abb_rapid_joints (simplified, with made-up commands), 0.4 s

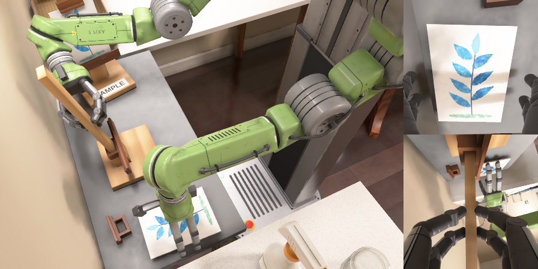R joints 10 30 3 65 120 -136 -115, 567 -56 193, -8 92 -37, -98 0 20, 9, tips 18 -12 145, 18 13 145, -18 12 145, -18 -12 145. L joints -2 -28 76 44 144 112 -128, 457 184 36, 0 0 -100, -6 -100 0, 126, tips 19 85 140, 18 -85 140, -18 -84 141, -18 84 140. Torso joints 766. Base. Camera 529 468 815, -24 -51 -83, -90 43 0
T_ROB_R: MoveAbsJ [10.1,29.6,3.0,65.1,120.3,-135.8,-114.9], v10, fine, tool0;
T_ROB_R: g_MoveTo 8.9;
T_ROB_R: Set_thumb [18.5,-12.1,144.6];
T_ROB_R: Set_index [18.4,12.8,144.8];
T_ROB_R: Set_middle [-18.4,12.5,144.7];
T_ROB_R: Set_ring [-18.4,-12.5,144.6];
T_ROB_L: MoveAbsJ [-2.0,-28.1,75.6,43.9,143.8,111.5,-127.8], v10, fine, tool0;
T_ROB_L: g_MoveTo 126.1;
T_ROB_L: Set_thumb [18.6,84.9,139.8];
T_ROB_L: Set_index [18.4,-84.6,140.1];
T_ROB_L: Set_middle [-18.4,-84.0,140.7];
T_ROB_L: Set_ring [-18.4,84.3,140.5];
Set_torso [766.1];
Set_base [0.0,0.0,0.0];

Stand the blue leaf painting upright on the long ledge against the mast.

T_ROB_R: MoveAbsJ [10.3,29.3,1.6,63.9,118.3,-134.0,-118.9], v50, fine, tool0;
T_ROB_R: g_MoveTo 0.2;
T_ROB_R: Set_thumb [18.4,15.8,127.5];
T_ROB_R: Set_index [18.4,-29.1,113.8];
T_ROB_R: Set_middle [-18.4,-29.3,113.8];
T_ROB_R: Set_ring [-18.4,28.2,115.0];
T_ROB_L: MoveAbsJ [-1.9,-26.4,72.2,43.4,145.5,108.1,-126.1], v50, fine, tool0;
T_ROB_L: Set_thumb [18.6,80.0,142.3];
T_ROB_L: Set_index [18.4,-76.2,144.1];
T_ROB_L: Set_middle [-18.4,-75.0,144.5];
T_ROB_L: Set_ring [-18.4,75.2,144.7];
